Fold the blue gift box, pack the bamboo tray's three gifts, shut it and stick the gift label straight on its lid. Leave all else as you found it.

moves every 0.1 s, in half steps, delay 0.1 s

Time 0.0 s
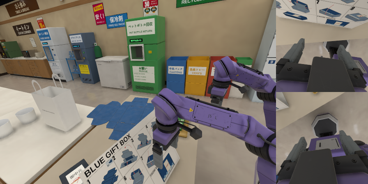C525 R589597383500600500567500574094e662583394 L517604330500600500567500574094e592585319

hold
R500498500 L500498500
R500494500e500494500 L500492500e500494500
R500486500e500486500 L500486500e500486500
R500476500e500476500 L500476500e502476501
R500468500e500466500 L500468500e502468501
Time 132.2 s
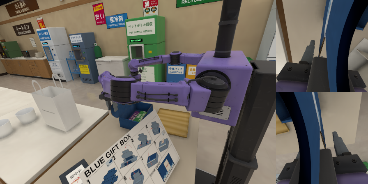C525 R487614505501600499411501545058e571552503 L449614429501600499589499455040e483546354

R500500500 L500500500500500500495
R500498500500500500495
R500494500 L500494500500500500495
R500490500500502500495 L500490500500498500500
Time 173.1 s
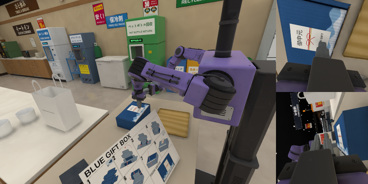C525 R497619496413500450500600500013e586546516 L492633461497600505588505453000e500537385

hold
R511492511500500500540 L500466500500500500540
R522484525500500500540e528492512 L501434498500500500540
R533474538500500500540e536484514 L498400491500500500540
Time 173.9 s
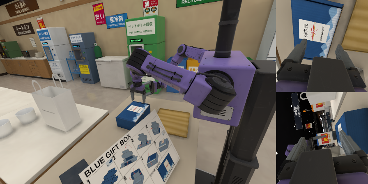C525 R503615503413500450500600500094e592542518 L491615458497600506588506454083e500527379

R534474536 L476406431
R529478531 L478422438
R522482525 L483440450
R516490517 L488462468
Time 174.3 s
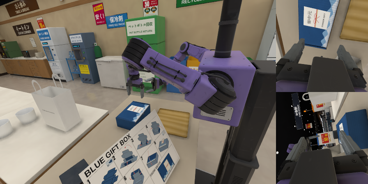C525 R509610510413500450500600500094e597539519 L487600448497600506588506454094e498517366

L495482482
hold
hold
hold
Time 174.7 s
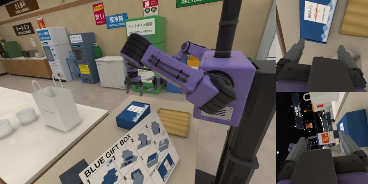C525 R511609512413500450500600500094e599538519 L486595444497600506588505453094e498514362

R500498500
hold
hold
hold
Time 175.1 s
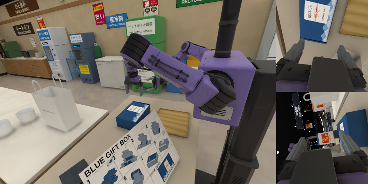C525 R511609512413500450500600500094e599538519 L486595444497600505588505453094e498514362

hold
hold
hold
hold
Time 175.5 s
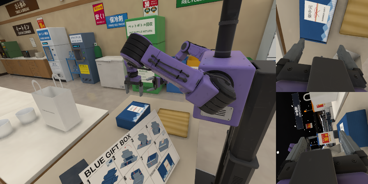C525 R511609512413500450500600500094e599538519 L486595444497600505588505453094e498514362

done
